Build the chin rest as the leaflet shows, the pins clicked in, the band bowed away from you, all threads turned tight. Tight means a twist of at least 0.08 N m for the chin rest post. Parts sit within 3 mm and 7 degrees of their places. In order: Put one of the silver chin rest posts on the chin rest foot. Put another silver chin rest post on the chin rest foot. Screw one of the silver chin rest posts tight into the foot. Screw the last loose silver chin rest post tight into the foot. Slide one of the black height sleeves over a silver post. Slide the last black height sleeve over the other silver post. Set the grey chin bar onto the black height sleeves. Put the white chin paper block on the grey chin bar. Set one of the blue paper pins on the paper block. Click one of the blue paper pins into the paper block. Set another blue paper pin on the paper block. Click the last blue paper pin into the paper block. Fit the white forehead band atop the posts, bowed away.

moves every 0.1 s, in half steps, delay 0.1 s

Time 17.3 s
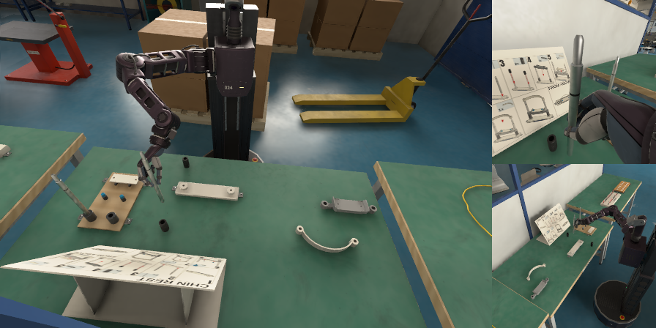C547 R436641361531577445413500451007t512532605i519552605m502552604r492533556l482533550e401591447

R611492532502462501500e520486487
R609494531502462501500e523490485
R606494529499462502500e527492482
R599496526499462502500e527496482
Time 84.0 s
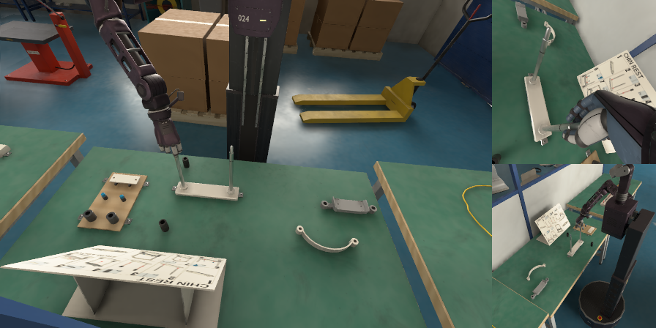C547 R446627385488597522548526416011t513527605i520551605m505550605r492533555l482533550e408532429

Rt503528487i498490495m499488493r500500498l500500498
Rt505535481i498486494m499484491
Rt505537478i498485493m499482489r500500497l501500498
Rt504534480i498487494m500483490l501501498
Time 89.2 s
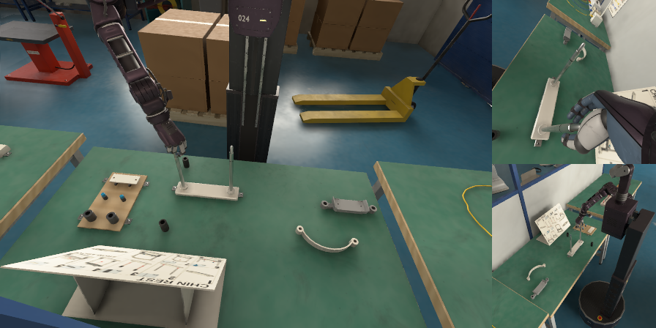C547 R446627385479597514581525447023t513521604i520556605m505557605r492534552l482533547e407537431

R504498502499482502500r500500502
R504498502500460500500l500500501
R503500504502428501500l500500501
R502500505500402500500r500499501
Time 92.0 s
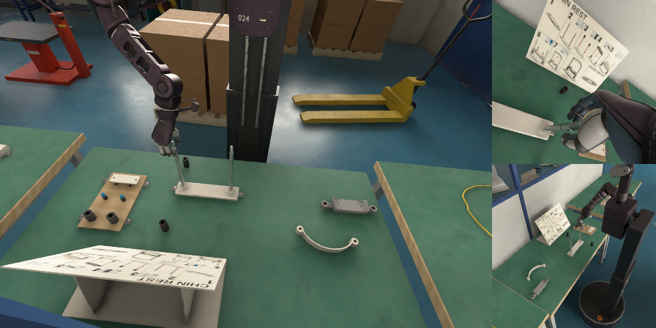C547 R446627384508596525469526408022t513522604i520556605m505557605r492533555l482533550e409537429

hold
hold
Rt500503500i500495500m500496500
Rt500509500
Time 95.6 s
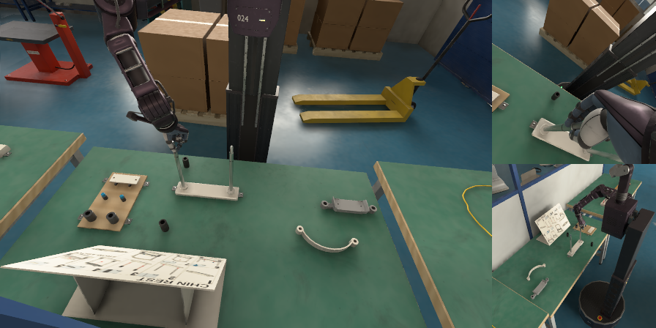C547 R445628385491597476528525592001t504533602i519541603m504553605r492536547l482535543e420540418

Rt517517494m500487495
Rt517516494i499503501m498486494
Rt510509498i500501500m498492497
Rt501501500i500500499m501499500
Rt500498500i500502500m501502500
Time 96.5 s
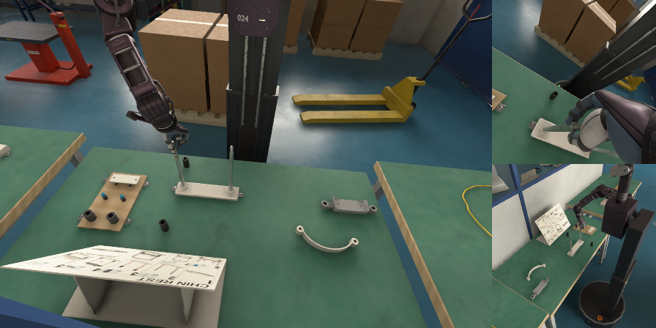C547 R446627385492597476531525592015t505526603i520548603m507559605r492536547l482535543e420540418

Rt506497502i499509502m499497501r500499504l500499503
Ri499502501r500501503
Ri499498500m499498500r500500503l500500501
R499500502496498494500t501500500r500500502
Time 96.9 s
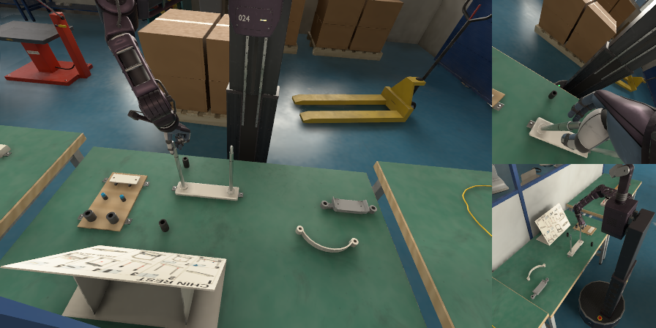C547 R446627385492597476530525592025t512521605i520559605m506558606r492535552l482533547e420540418

R499500502491494478500l500500501
R496500503486488464500i500499500r500500501l501500501
R494500504485480457500l501500501
R491500505486476455500l500500501
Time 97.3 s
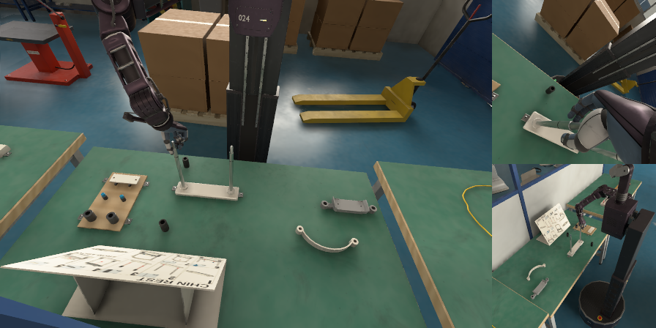C547 R446627385509595470529526592024t512521605i520558605m505557605r492535554l482533548e416541422

R495500502487474454500r500499501l500500501
R496502500489474454500l500500501
R496502500492472454500
R496502500495474455500
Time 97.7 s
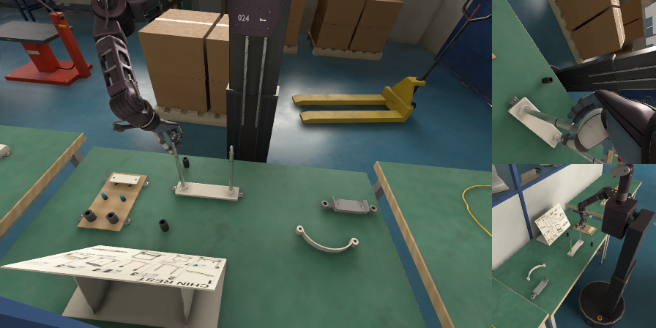C547 R446627385543584468521525594024t512521605i520557605m505557605r492534555l482533549e411545429

R498504499498476459500e527526482
R500504500501480462500e539508461
R499502497499486475500
R499498497e517494479
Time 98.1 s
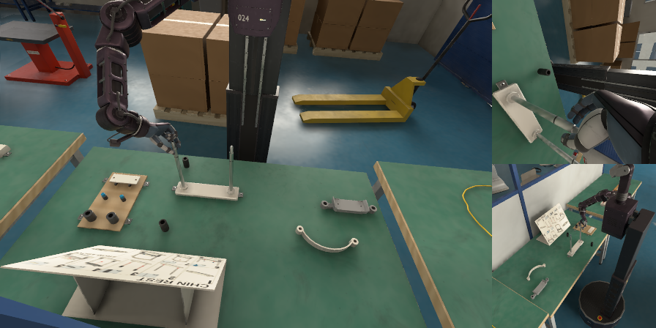C547 R445628385568569476513521597024t512521605i520557605m505557605r492534555l482533549e416550426

hold
hold
hold
Rt500505500i500496500m500495500
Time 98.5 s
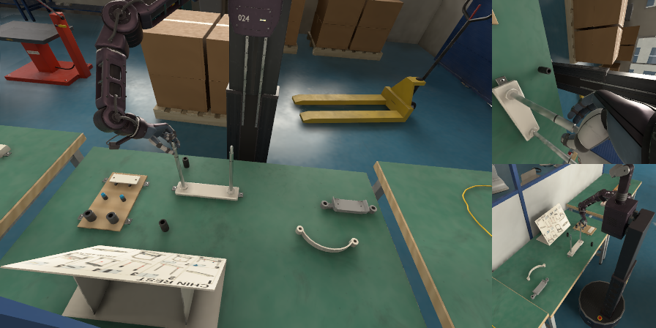C547 R445628385570567476512522597024t512521605i520557605m505557605r492534555l482533549e418549423

hold
Rt500505500i500496500m500495500
Rt500505500i500495500m500495500
Rt500505500m500495500
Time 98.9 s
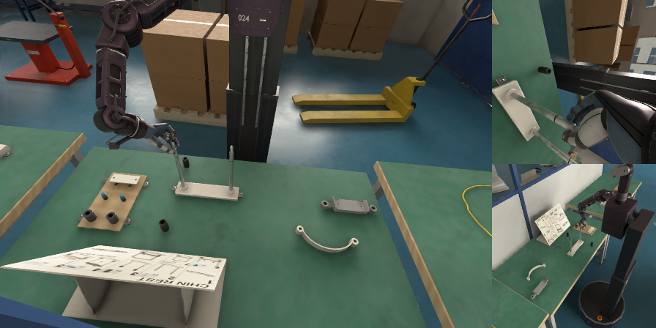C547 R445628385570567476512522597014t512526605i520554605m505552605r492534555l482533549e418549423

Rt500505500i500501500m500495500
Rt500500499i500501500m500494500
Rt502515494i499491497m499493496r500500499
Rt504530485i497483494m499486491r500500498l500500498
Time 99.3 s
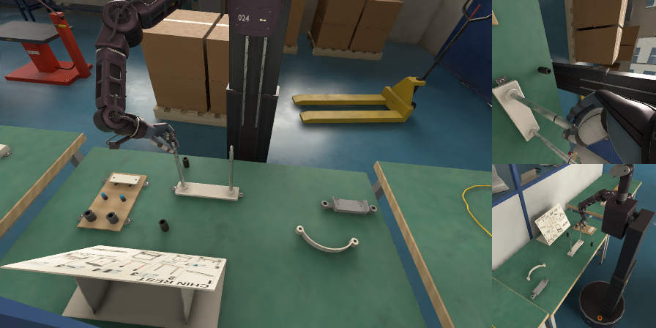C547 R445628385570567476512522597011t513527605i520553606m505548607r492534555l482533549e418549423

Rt504532484i497483493m499486490r500500497l501500498
R502498501500506500500t503530485m499486492
R503498504500520500500i498484494r500500498l501501498
R504498506500532500500m501488493r500500498l500500498
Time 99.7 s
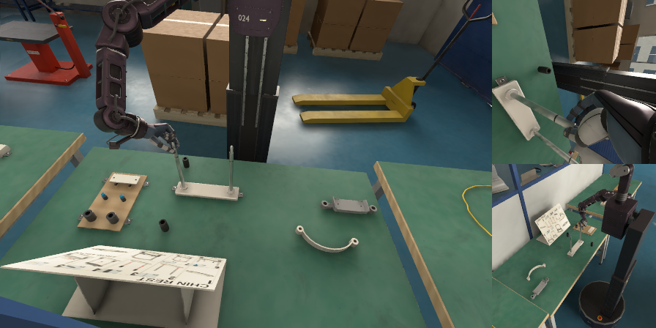C547 R445628385569567475515521597005t513530604i519552605m501545604r492534553l483533547e418549424

R504498506500538500500i498483493r500500498l500500498
R504498506498540499500t504531483i497481492r500500498l500500498
R504498506498540499500t504534480i497480491m501487492r500500498
R504498506498538499500t506538476i496479490m500485490r500500498l500501498
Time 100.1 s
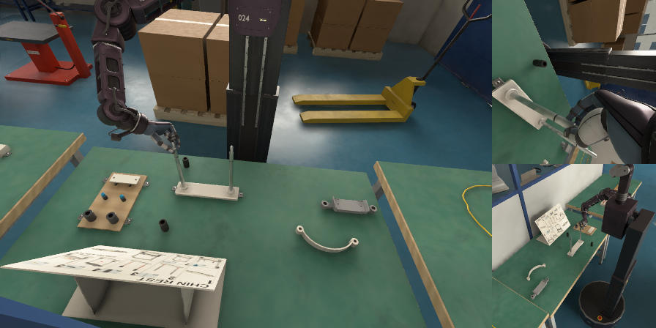C547 R446628385561567458538521590005t512530604i519551605m504545604r492533550l482534545e412548430

R501498507500540500500t506539475i500477490r500501498
R500498509500540500500i501477489m499486491
R498502513499540502500m499492495l500501499
R498502513499538502500t503536476i497475488m500497499r500501499
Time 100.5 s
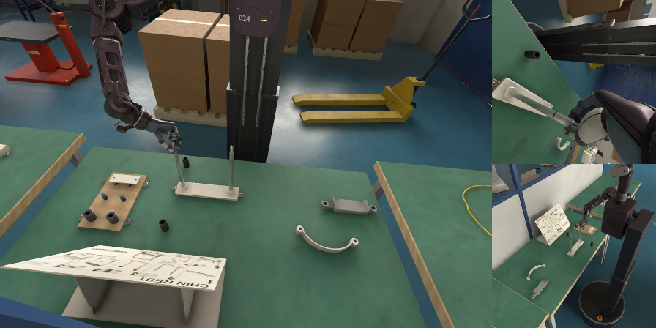C547 R446627384548567444560521577000t514533603i518552605m505538600r492534548l482535543e406546437

R500502513500538500500
R500502513500540500500
R500502513499540502500
R500502513499540502500t503537475i496477489m499497498r499501499
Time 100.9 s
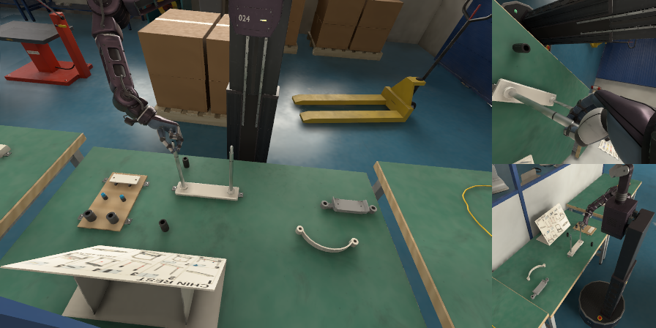C547 R447627384532567433578521559001t514531604i520551605m506539601r492535547l482535543e402545443

R500504513499540502500
R499502515500532500500
R499502515499518502500
hold
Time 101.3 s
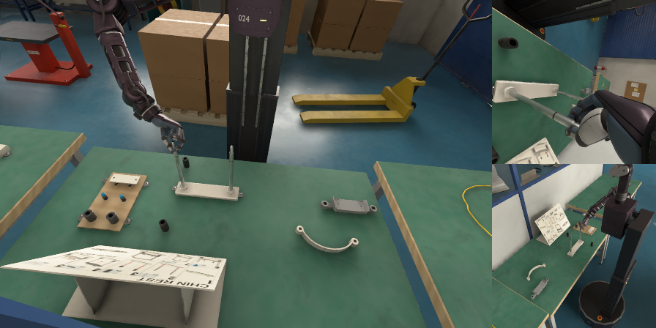C547 R446627384516567428590521539000t511533603i519551605m505539601r491536547l482535543e400544448

Rt507536475i496476488m499497499
hold
Rt505531482i497480491m500498500
Rt501513495i498492498m501500500
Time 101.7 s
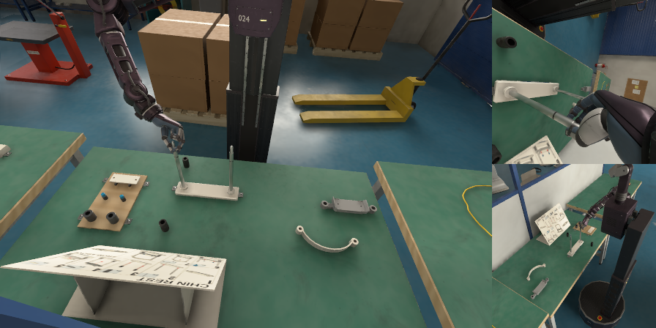C547 R446627384515567427590521538000t511533603i520551605m504538601r491536547l482535543e400544448

Rt500499500i500501500m501501500
Rt500497500i501503500m500503500
Rt500496500i501505500m500505500
Rt501490500i500510500m501517502r500500501l500499501
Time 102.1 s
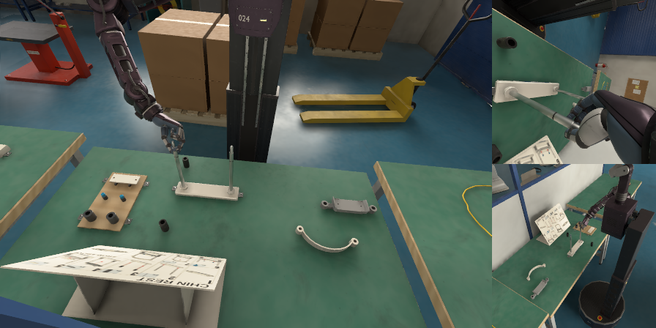C547 R446627384514567427590522538005t510529604i519554605m505540602r491536547l482535543e400544448

Rt502489500i500509499m501521502r500498505l500498504
Rt502493501i500503500m501522503r500499504l500499503
R503498504500500500500i500497500m500509501r500499506l501499505
Rm500500501
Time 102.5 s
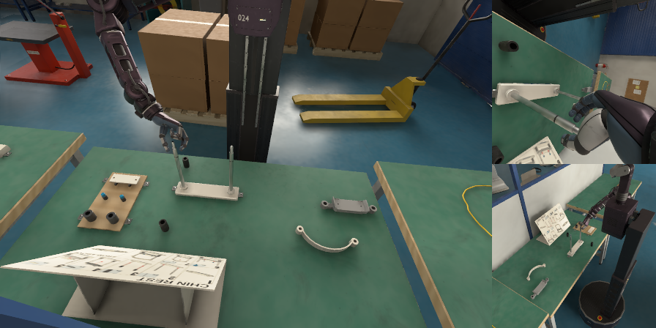C547 R445628386514567427590522538030t512519604i519562605m506562604r491534551l481534546e400544449

Rt500501500m500496501r500499504l501499503
Rm500496501r500500502
Rl500500501
hold
hold
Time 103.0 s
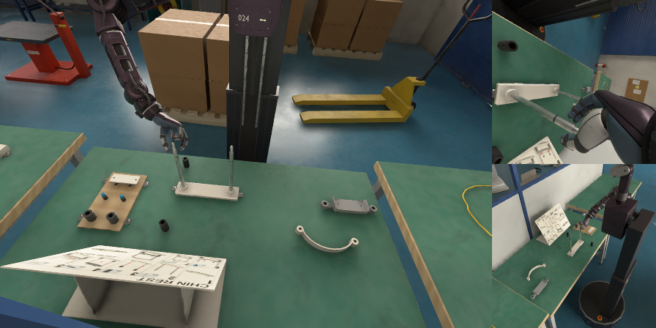C547 R446627386514567427590522538026t512520604i519558605m506559606r491534555l482533550e400544449

R501472516
R498444530499498502500
R498428537502488505500
R504432533505472512500
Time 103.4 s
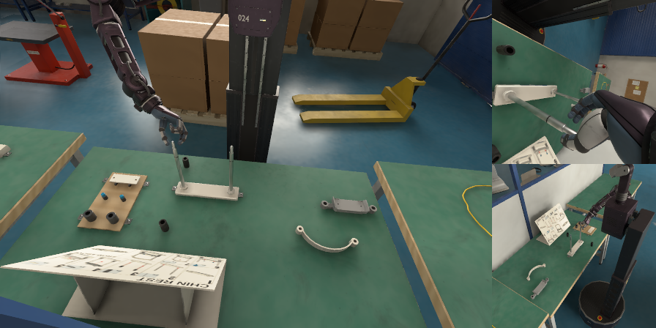C547 R445621389515567427589522539026t512520604i519558605m506559606r491534555l482533550e398540451

R513446515510452520500e502446474
R520462501513436529500e512468457
R523474489512428535500e524482438
R527478486507426535500
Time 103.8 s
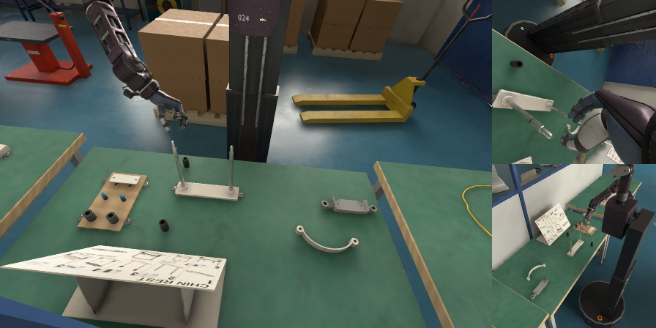C547 R448611392527574439568531567026t512520604i519558605m506559606r491534555l482533550e397530449

R531480486502426532500e533484427
R536480486498426532500e540484428
R537482487494426530500
R541482484490424529500
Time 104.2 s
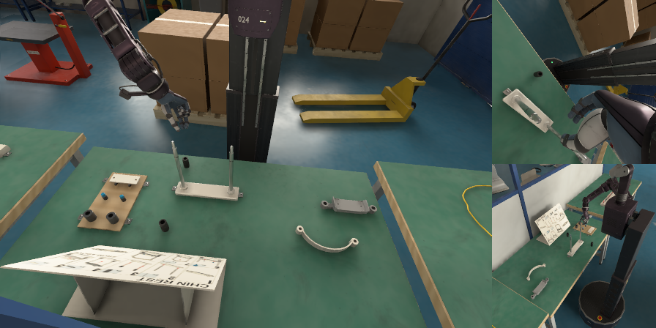C547 R454608390536582455519540590026t512520604i519558605m506559606r491534555l482533550e403527435

R544486483488424525500
R544486483487424522500
R544488483484424519500
R544490483483424516500
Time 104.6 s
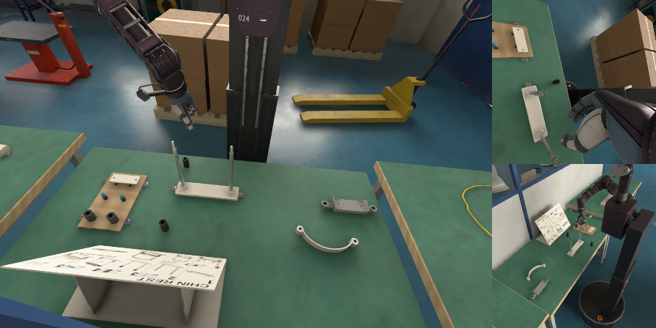C547 R462605387542585469466546582026t512520604i519558605m506559606r491534555l482533550e413523423

R546492483482424514500e547482458
R548492483481422511500e544482464
R546494483480422508500e542482469
R545494484482422505500
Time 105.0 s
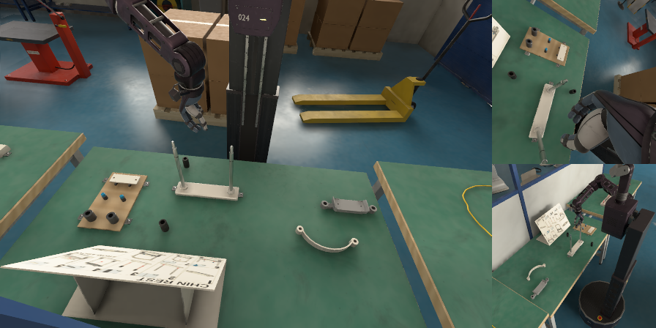C547 R471604384548586483427550547026t512520604i519558605m506559606r491534555l482533550e422519414

R544494483485422504500
R544496483485420504500
R544500483486420502500
R543502485487420500500
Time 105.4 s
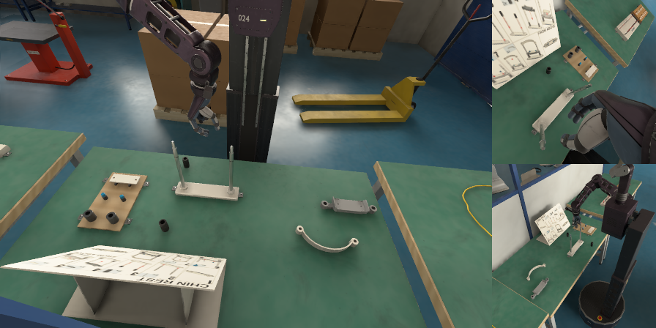C547 R479603381550587500413550497026t512520604i519558605m506559606r491534555l482533550e428517410

R543502485489420499500
R539502488491422500500e524494487
R537502489491422500500
R534504490491420500500
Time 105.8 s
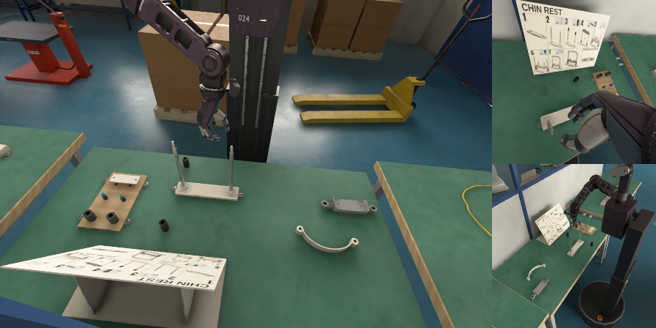C547 R486604379545587520428548450026t512520604i519558605m506559606r491534555l482533550e433517407

R533506492493420501500
R529506494492420503500e512512493
R529508496492420503500e504518497
R525508499490420502500
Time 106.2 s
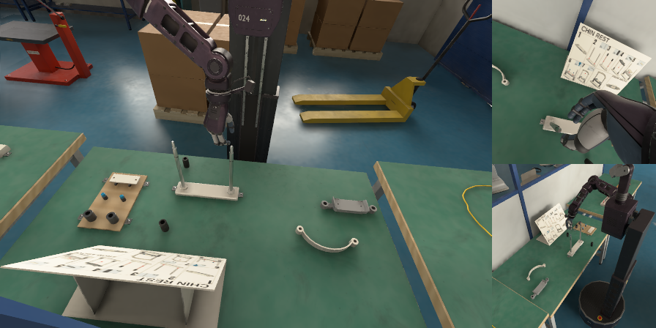C547 R492605377528589536465544417026t512520604i519558605m506559606r491534555l482533550e436518406

R521510503489420504500
R516508503489420504500
R514512507488422505500e501512498
R511512510487420505500e489518504
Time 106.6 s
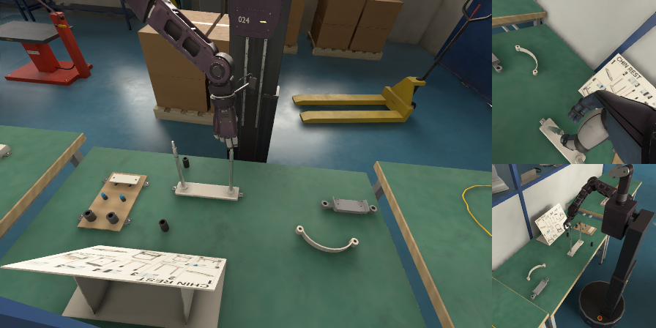C547 R494607377505592539512538408026t512520604i519558605m506559606r491534555l482533550e437520405

R505512512486420502500e492512503
R501514516484420501500
R498512517482422500500
R498516517484426501500
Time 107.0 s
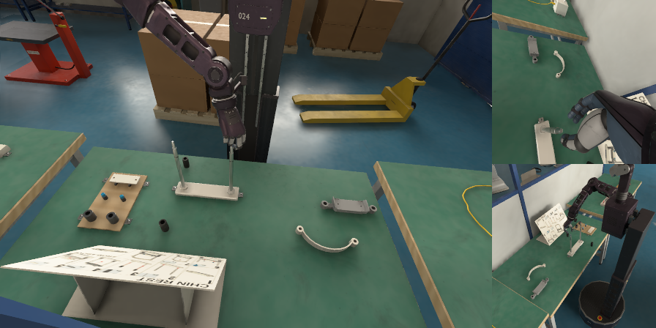C547 R494610379485595526558530424026t512520604i519558605m506559606r491534555l482533550e436522405

R499508511489450499500
R502502505496478500500
hold
hold
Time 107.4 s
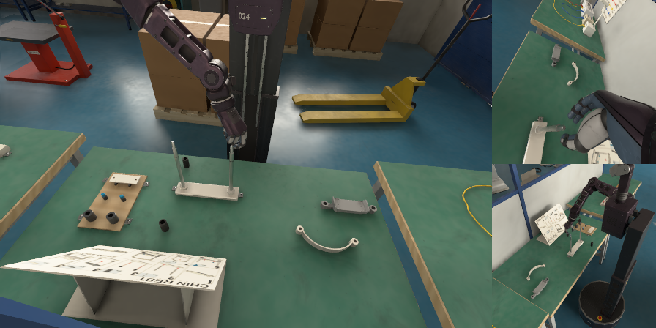C547 R494612380480597515577526442026t512520604i519558605m506559606r491534555l482533550e435522406

R504518502
R501536503
R501548503
R502548501
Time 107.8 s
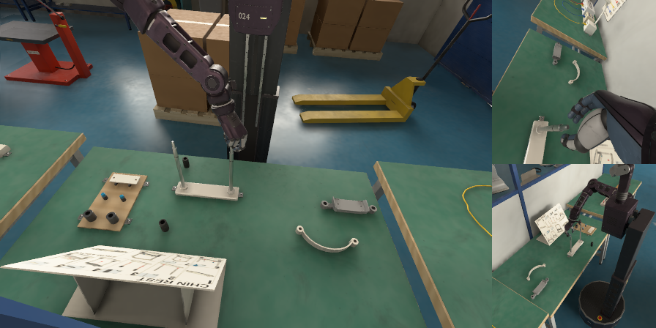C547 R493616381479597516577526442026t512520604i519558605m506559606r491534555l482533550e436524406

R504550502
R503546504
R503530504
hold
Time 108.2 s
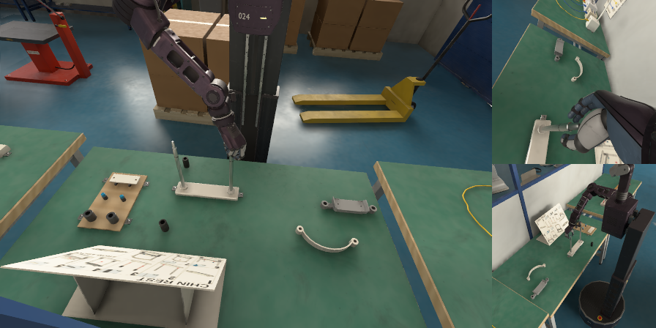C547 R493625381479597516577526442026t512520604i519558605m506559606r491534555l482533550e438532405

hold
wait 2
Rt500506500i501495500m500494500
Rt500510500i501490500
Rt500505500i500495500m500494500
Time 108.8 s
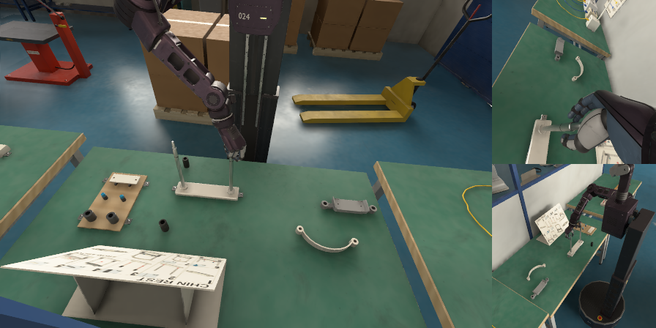C547 R493626381480597516577526442023t512521604i520557605m506557606r491534555l482533550e438533405

Rt500504500i500495500m500494500
Rt500504499i499498500m500497499
Rt502519493i498490497m499491496r500500498l500500499
Rt504529486i497486494m499486492l501500498
